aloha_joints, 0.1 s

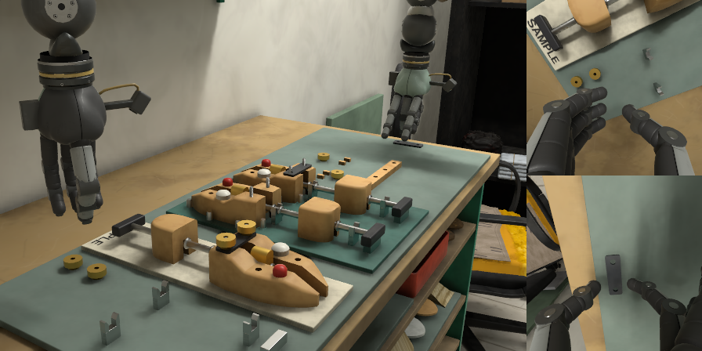R joints 98 68 -122 84 -66 5 15, 487 -524 946, 0 0 -100, -2 100 0, 33, tips 0 -27 145, 23 103 129, 0 24 147, -23 101 131. L joints 105 44 -118 80 -74 13 98, 596 349 1039, 0 0 -100, -88 47 0, 20, tips 0 19 145, 23 -18 147, 0 -18 147, -23 -18 147. Torso joints 849. Base. Camera 52 790 1320, 51 -79 -34, -84 -54 1
[1.826, 0.761, -2.062, 1.404, -1.291, 0.232, 1.715, 0.15, 0.000, 0.019, 0.145, 0.023, -0.018, 0.147, 0.000, -0.018, 0.147, -0.023, -0.018, 0.147, 1.718, 1.193, -2.134, 1.473, -1.148, 0.096, 0.261, 0.27, 0.000, -0.027, 0.145, 0.023, 0.103, 0.129, 0.000, 0.024, 0.147, -0.023, 0.101, 0.131, 0.849, 0.000, 0.000, 0.000]

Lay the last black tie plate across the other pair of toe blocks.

[1.826, 0.761, -2.062, 1.404, -1.290, 0.232, 1.715, 0.15, 0.000, 0.019, 0.145, 0.023, -0.018, 0.147, 0.000, -0.017, 0.147, -0.023, -0.018, 0.147, 1.677, 1.180, -2.135, 1.457, -1.108, 0.092, 0.263, 0.27, 0.000, -0.027, 0.145, 0.023, 0.103, 0.129, 0.000, 0.025, 0.147, -0.023, 0.103, 0.129, 0.849, 0.000, 0.000, 0.000]
